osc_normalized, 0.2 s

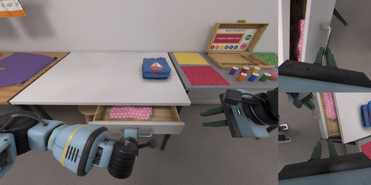R 431 -219 902, 39 34 -86, 91 -1 42, 22. L 466 16 710, 65 -14 -75, -75 1 -66, 12. Base. Head 0 42. Camera 232 0 1199, 74 0 -67, 0 -100 0

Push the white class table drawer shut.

[0.000, 0.000, 0.000, 0.000, 0.000, 0.000, 0.60, 0.115, -0.001, 0.001, -0.003, -0.083, 0.000, 0.83, 0.000, 0.000, 0.000, 0.000, 0.000]
